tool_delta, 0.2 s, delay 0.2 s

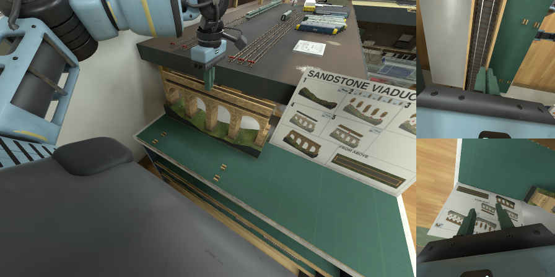R 454 154 204, 0 100 1, -100 0 5, 44. L 3 243 435, 0 100 0, -54 0 -84, 4. Base. Head 33 50. Camera 473, 0 77 64, 100 0 0

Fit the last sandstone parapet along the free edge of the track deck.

R500500500 L499501503500500499496 B500500500 E500500
